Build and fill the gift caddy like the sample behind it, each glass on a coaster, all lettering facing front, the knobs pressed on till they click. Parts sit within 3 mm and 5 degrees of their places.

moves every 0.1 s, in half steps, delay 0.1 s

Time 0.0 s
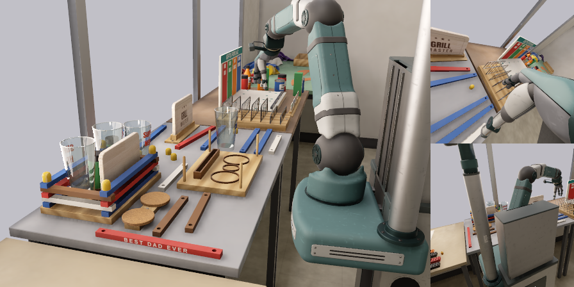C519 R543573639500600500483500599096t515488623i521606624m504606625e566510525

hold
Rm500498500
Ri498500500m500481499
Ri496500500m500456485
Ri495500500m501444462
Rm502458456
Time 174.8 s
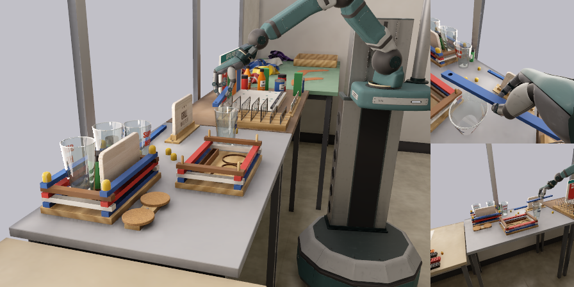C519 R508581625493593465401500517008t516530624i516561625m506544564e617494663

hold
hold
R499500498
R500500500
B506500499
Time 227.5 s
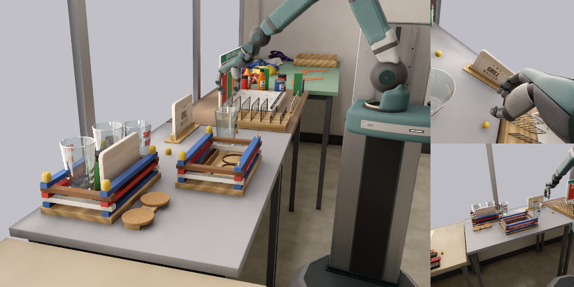C519 R514582647500600500411500546032t515523624i524570626m507571626e605479603

hold
R507526512500502500500 B499500500
R514554529500506500500
R519576538500508500500
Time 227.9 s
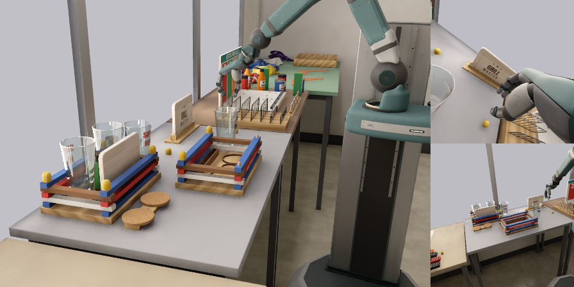C519 R515588649500600500412500548032t515523624i524570626m507571626e603481606

R523586542500510500500
R525590545500510500500
R525588545500510500500
R520576532500506500500
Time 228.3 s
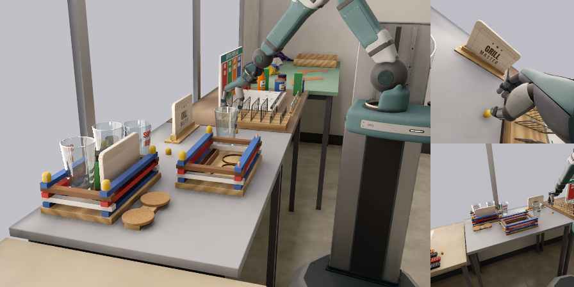C519 R520607658500600499416501554032t515523624i524570626m507571626e595488614

R513560520501504502500
R508532510501502502500
R505510504
hold
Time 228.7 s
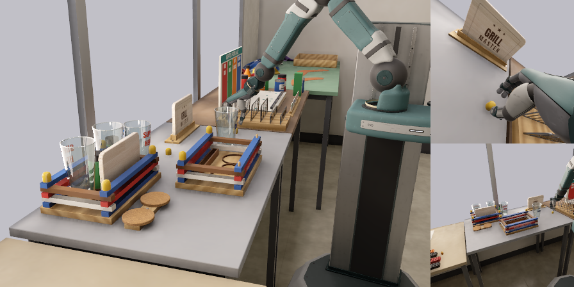C519 R522615661500600500417500556032t515523624i524570626m507571626e592492618

hold
R499520503
R500538504500502500500
R500540504
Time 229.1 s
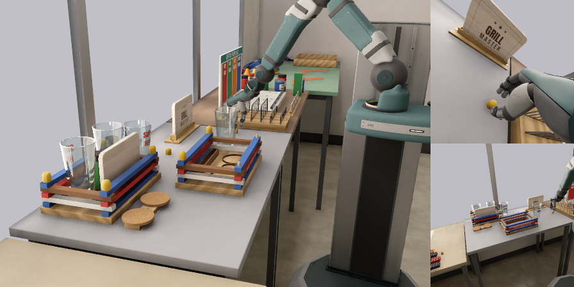C519 R522619661500600500417500556032t515523624i524570626m507571626e590495620

R501532502t500505500i500494500m500494500
R500520500
R500508500t500505500i500494500m500494500
Rt500504500i500495500m500495500
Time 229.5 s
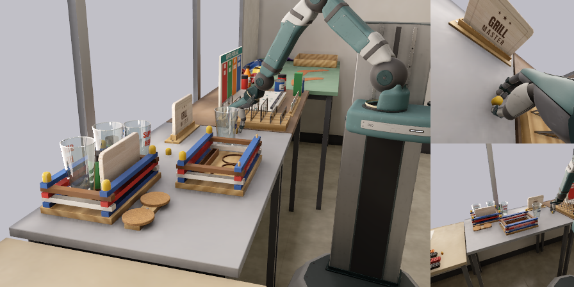C519 R522624662500600500418500557022t515528624i524565626m507565626e587498621

Rt500501500i500498500m500498500
Rt501505499i500497499m500497499
Rt500502499
Rt501506499i500496499m500496499
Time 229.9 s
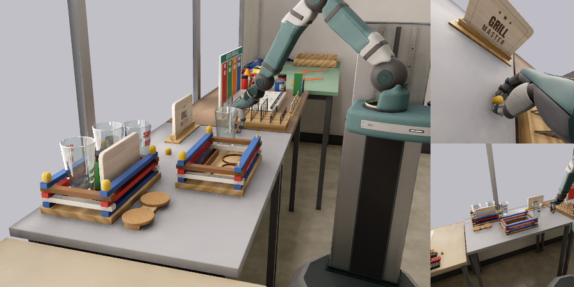C519 R522624661500600500418500557017t515530624i524562625m507562625e587498621

Ri500496499
R500496500t501507498i499496499m500497499
R500472500t501507498i499496499
R499442498m500497499
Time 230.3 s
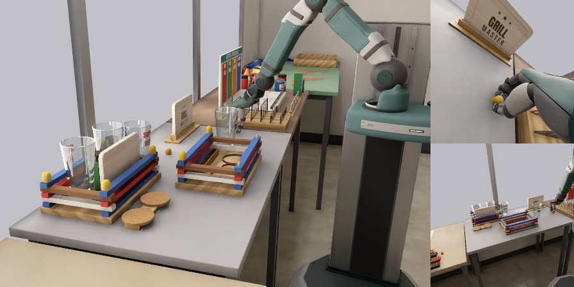C519 R522622662500600500418500557015t515531624i524561625m507561625e589496621

R500416491500498500500t500505499
R497404483
R496402468499494498500
R493408454499490498500t500504499i500497499m499498499
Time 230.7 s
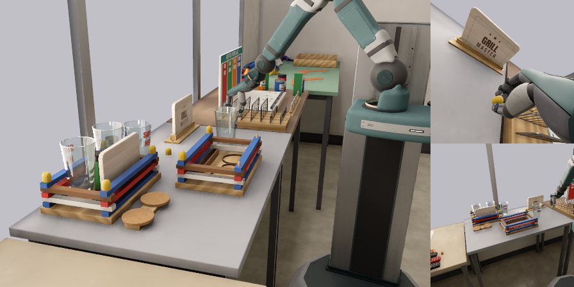C519 R521602658500600500416500555015t515531624i524561625m507560625e598486612

R493420438500488500500
R494434423500486500500
R494448412500482500500i499498500m500499500
R497462401499480498500t501505499
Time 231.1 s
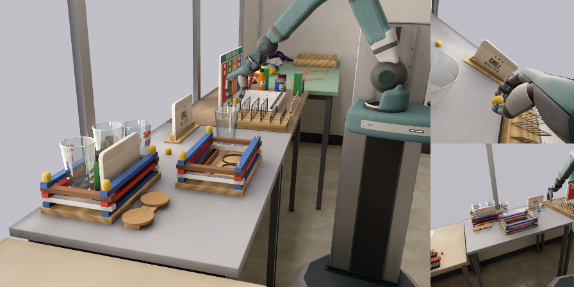C519 R520587642500600500411500545015t515531624i524561625m506560625e608478602

R501476396499480498500
R505486394498480501500t501504499
R510494391498480501500t500502499
R515498391499478498500
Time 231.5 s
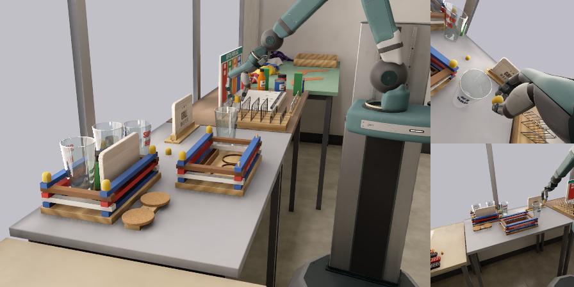C519 R522583617500600500404500529016t515531624i524561626m506560625e615475594

R522502392499478498500t500501500m500499500
R527506393500478500500t500503500
R531512396500476500500t501504499m500499499
R536520400499478498500t501504499
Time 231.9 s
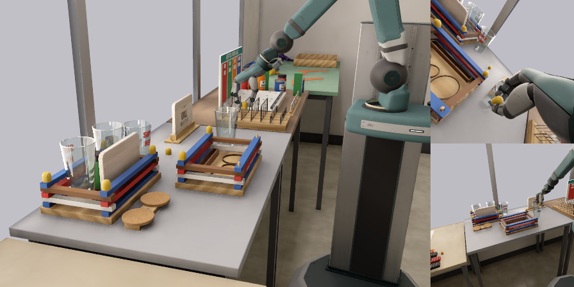C519 R528585596500600501401500511015t515530624i524561626m506560625e621473589

R538538408497480499500t500502499
R536552420498482501500t500502500i500498499
R523558446500488500500t500504499
R511552471500494500500t501506499i500497499
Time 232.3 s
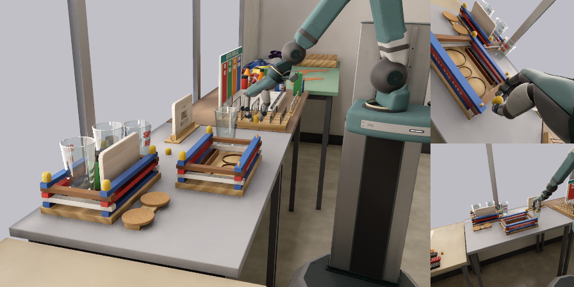C519 R535596583500600500400500500016t515530624i524561625m506560625e619473586

R504532486
Rm500498500
R501500497500500500500
R502500499t500504499
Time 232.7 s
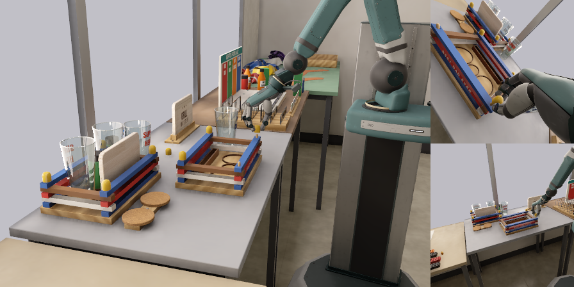C519 R535598582500600500400500499015t515531624i524561625m506560625e615474586

Rt500502499i499498499m500499499
R500502500501498502500t500502500
R502504499502496503500t500501500
R502510499t501504499
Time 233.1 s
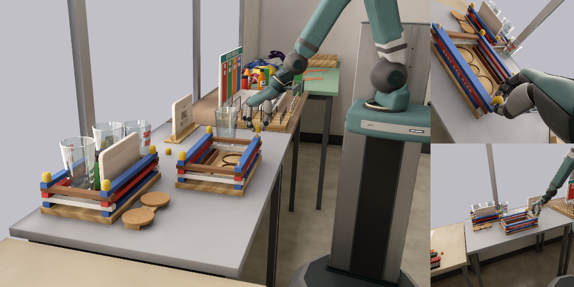C519 R535599581499600501400499498016t515530624i524561625m506560625e615474586

R500514500503498501500t501507499i500497500m500499500
R500516500503498501500
R500516500
Rt500504499
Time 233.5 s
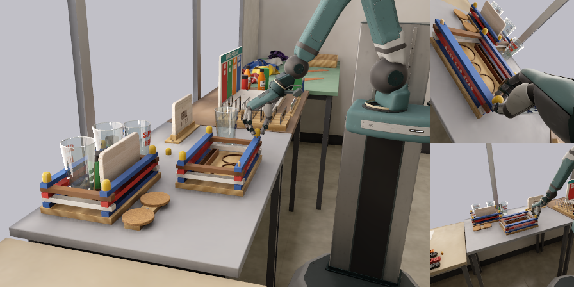C519 R535602582498600502400498496015t515531625i524561626m506561625e612475586

Rt500502499i499497499
Rt500501499
R500500500500500500500i499498499
Rt500501500m500499500
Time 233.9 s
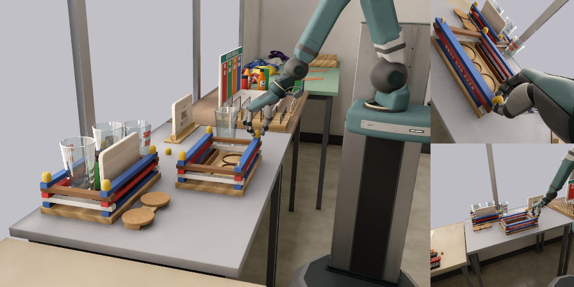C519 R535602582498600502400498496016t515530624i524561626m506560625e611475586

Rt500501500i500499500m501500500
Rt500499500i500501500m500501500
Rt500497500i500503500m500504500
Rt500496500i500504500m499505500
